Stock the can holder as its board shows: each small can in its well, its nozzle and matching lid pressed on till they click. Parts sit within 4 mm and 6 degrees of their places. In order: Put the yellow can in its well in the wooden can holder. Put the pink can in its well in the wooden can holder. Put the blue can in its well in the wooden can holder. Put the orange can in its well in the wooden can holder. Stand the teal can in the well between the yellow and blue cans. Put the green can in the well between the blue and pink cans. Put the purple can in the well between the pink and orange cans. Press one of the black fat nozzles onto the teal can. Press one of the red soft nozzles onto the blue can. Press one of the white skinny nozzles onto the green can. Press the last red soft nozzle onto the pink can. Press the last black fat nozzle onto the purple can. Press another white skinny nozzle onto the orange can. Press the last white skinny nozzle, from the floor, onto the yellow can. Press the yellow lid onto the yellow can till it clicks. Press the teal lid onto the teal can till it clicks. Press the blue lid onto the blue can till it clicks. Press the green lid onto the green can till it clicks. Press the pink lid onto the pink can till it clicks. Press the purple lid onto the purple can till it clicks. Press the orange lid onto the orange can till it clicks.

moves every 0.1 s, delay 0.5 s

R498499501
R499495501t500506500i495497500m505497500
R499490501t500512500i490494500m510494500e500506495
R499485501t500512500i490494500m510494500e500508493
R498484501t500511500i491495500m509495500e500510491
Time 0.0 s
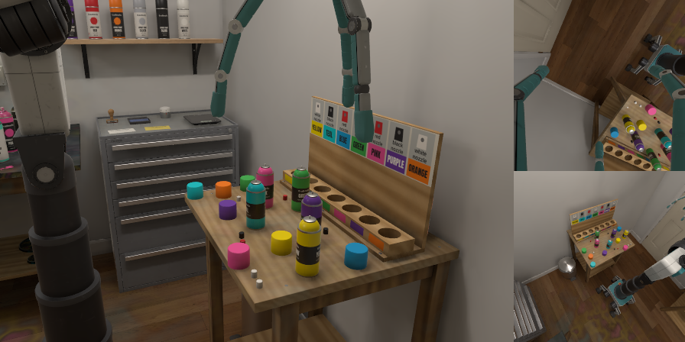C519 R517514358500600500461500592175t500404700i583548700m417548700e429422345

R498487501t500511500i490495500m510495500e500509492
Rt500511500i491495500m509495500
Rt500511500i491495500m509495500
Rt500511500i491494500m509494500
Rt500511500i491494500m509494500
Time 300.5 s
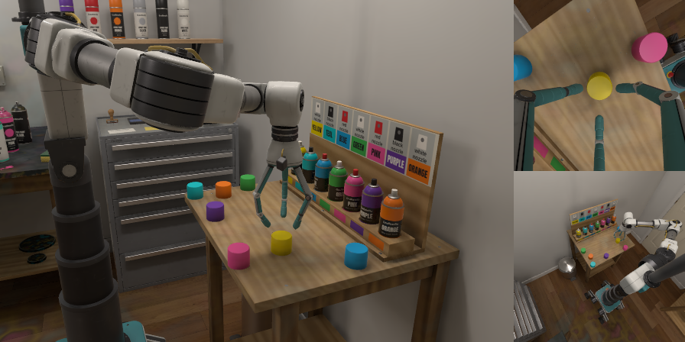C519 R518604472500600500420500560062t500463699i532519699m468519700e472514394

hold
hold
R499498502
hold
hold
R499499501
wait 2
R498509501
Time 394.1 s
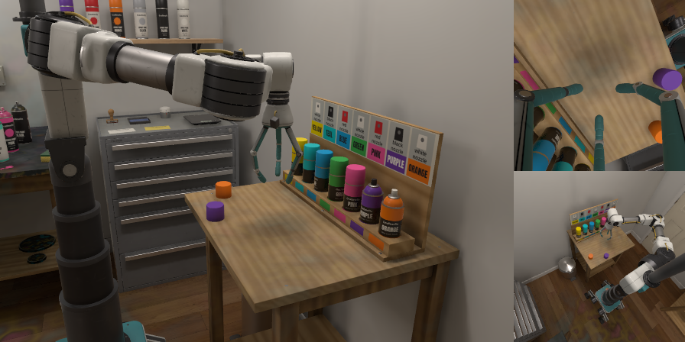C519 R513591513501600500420501560061t500463699i532519699m468518699e491517424

R449518504
R463515503
R477510502
hold
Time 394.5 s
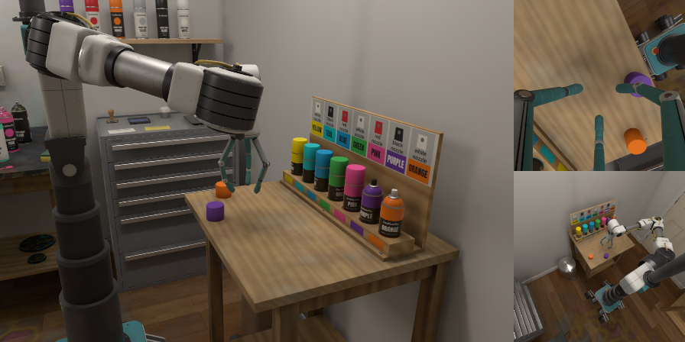C519 R492599514501600500420501560061t500463699i532519699m468518699e490522423

hold
hold
hold
hold
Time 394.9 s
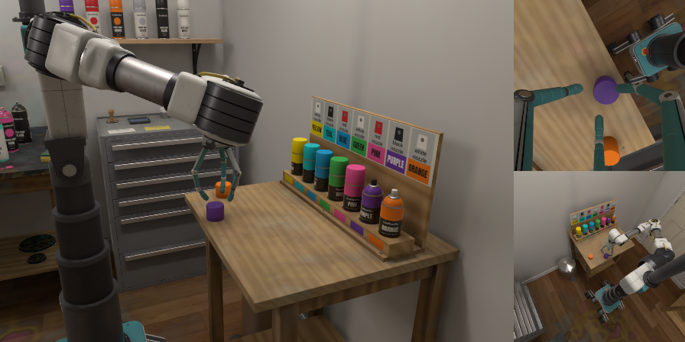C519 R475605515500600500420500560061t500463699i532519699m468518699e489528425

hold
hold
R500499500
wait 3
R499509501
R499518501
R499525500
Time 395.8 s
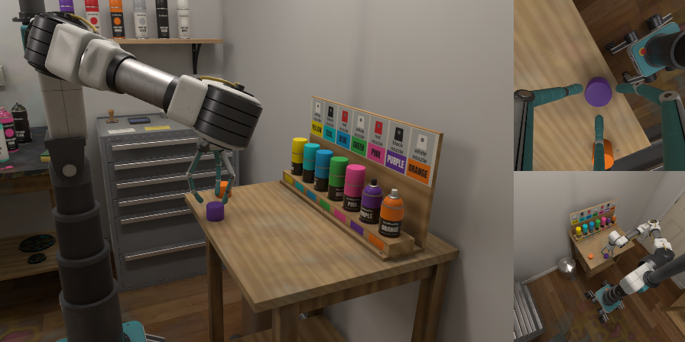C519 R473606515500600500420500560061t500463699i532519699m468518699e489530426

R499524500
R499517500
hold
hold
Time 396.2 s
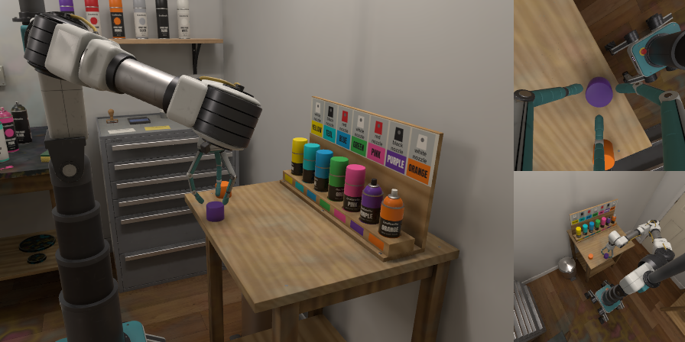C519 R473608515500600500420500560061t500463699i532519699m468518699e489530426

R499500501
hold
hold
Rt500504500i496497500m504498500
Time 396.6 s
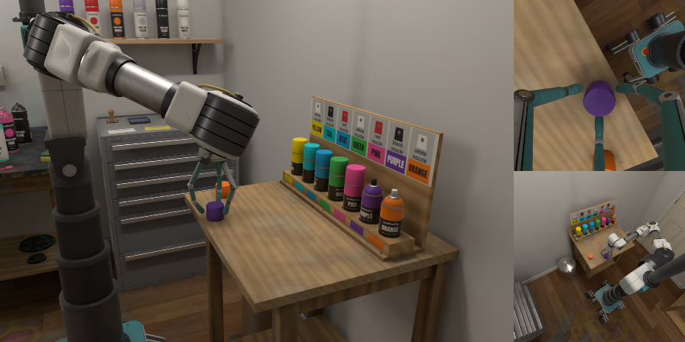C519 R473615515500600500420500560061t500463699i532519699m468518699e488533426

hold
Rt500504500i496497500m504498500
Rt500504500i496498500m504498500
Rt500504500i496498500m504498500
Rt500504500i496498500m504498500
Ri495497499m505498499
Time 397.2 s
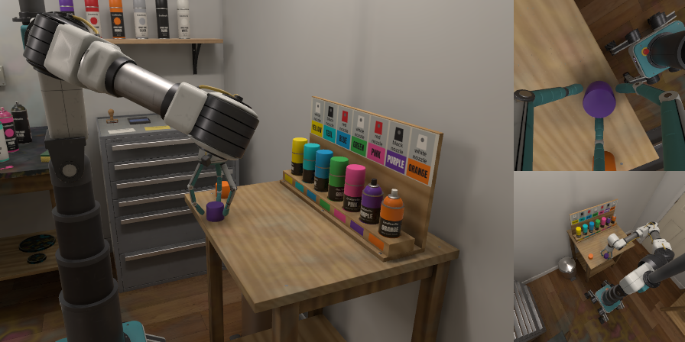C519 R473615515500600500420500560059t500464699i531518699m469518699e488534426

Rt500509498i487492496m512493497
Rt500515496i479488493m520488494
Rt500516496i478488493m521488493
Rt500515496
hold
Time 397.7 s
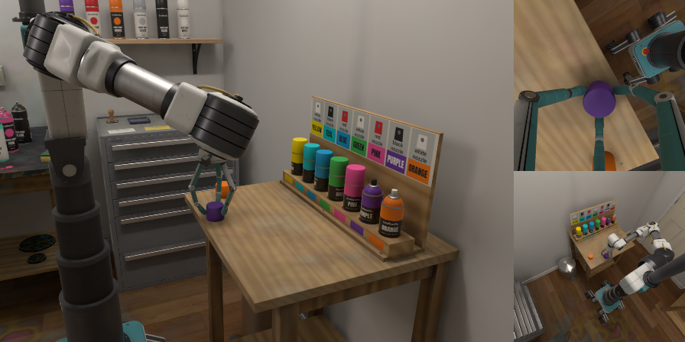C519 R473615515500600500420500560049t500469699i527515700m473515700e488534426

Ri480488494
hold
hold
R509492498
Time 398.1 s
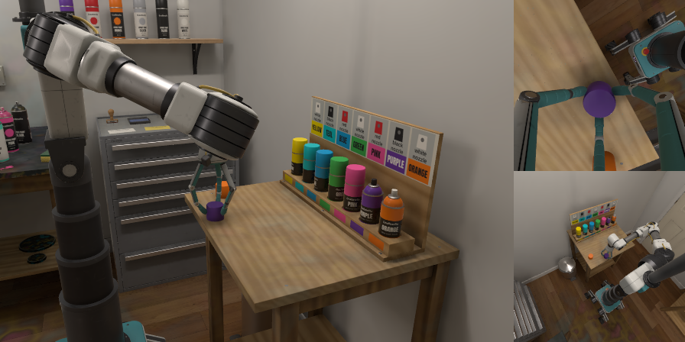C519 R473615515500600500420500560045t500471699i525514699m475514699e488534426

R520485496
R538478492
R550474488
R560470486
R564469485
R566468485
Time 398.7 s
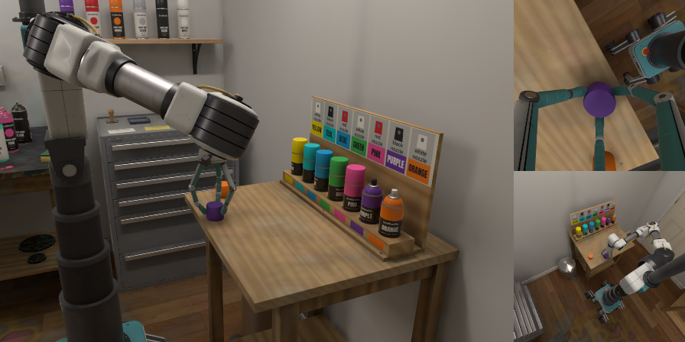C519 R473615515500600500420500560044t500471698i525514699m475515699e488534425

R567467484e501475491
R567467484e502475494
R567467484e503479498
R567467484e504482502
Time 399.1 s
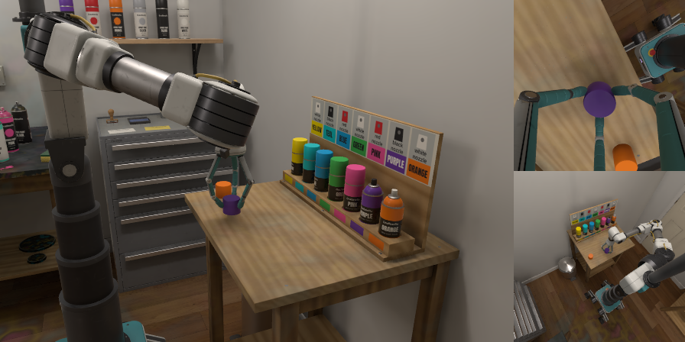C519 R488608512500600500420500560044t500471698i525514699m475515699e488527421

R567467485
R567467485
R566468485
R566468485
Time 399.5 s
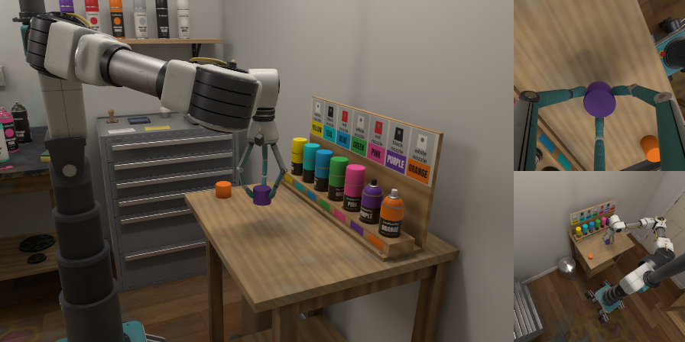C519 R509598507500600500420500560044t500471698i525514699m475515699e488519418

R566467484
R566467484
R566467485m519487494
R564469485e514484539
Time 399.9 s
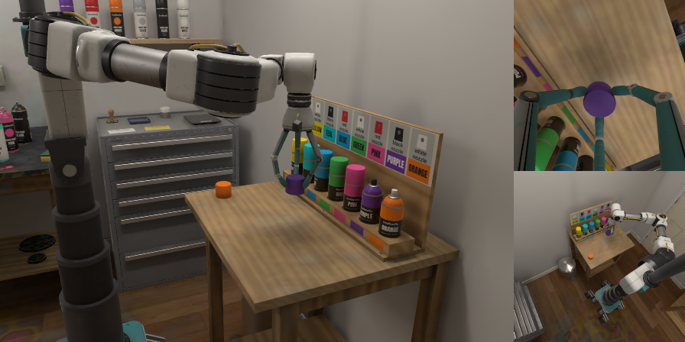C519 R531588502499600500420499560044t500471698i525514699m475515699e490514420

R560473486e514484543
R546487489e511489537
R530502493
R515507496499500498500
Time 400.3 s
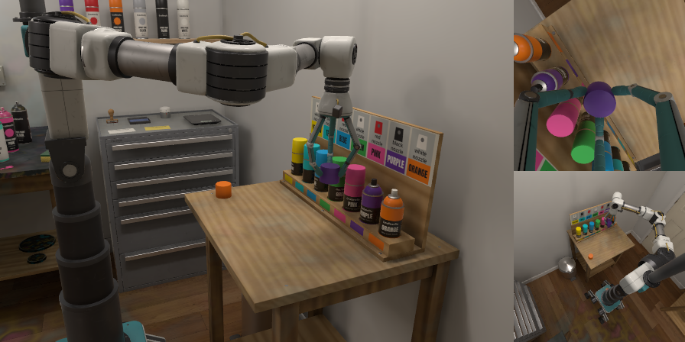C519 R553579497499600500420499560044t500471698i525514699m475515699e493510427

R506505498
hold
hold
hold
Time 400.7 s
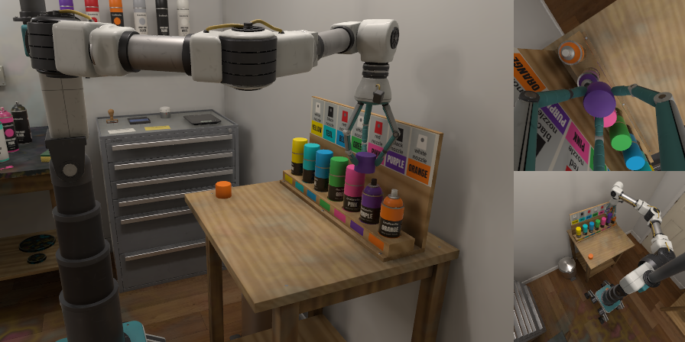C519 R572571493499600500420499560044t500471698i524514699m475514699e497505439

hold
hold
hold
R497498501
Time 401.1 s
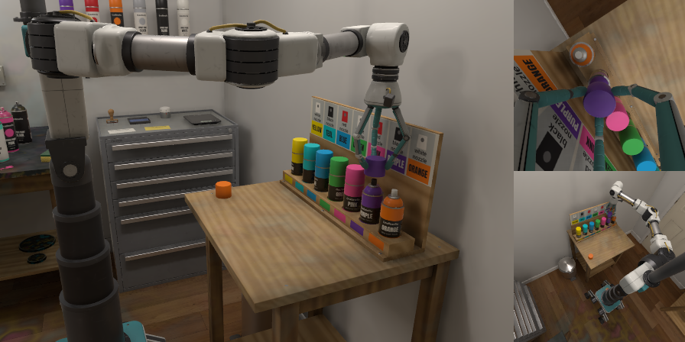C519 R577573491500600500420500560044t500471698i524514699m475514699e498505442

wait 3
R498507499
R499515498i481488494m520489494
R499523498
R499525499
R498525500
R498522500
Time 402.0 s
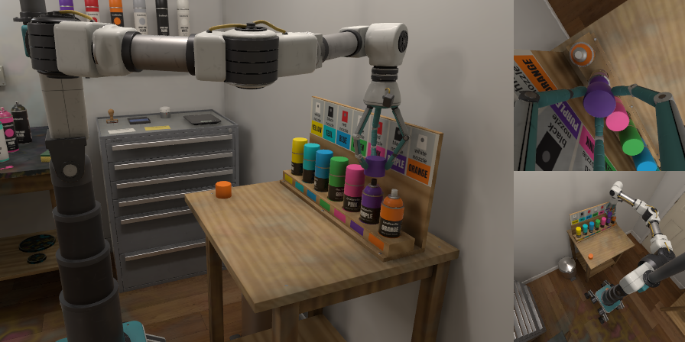C519 R577573492500600500420501560044t500471698i524514699m475514699e498505442

R498519500
R498515500
R498513501
R498516501
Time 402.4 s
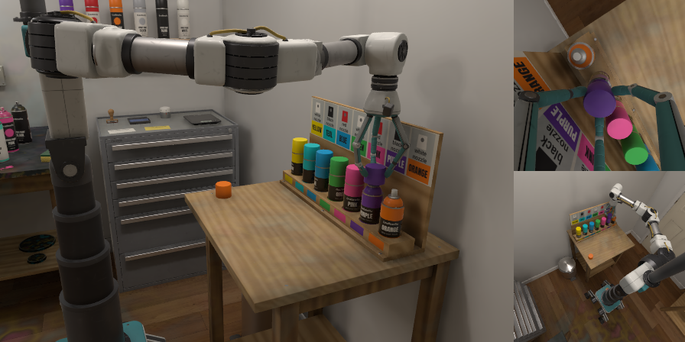C519 R577579491500600500420500560045t500471698i525514699m475514699e498508441

hold
hold
R498508500
R498502500
